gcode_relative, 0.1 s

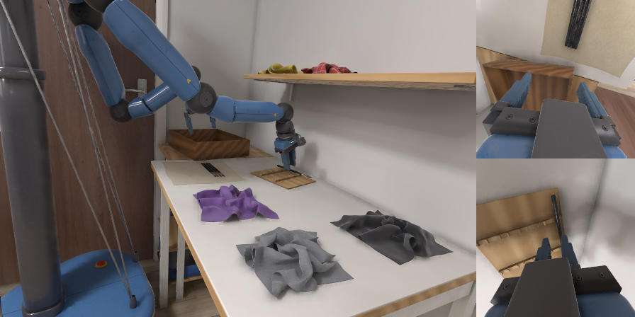R 737 -273 48, 36 5 -93, 93 11 36, 24. L 489 29 148, 25 -4 -97, -96 14 -26, 94. Base. Camera -46 -1047 336, 55 80 -25, 83 -54 8

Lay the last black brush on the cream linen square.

T1 G91 G1 X4.1 Y-2.1 Z-1.5
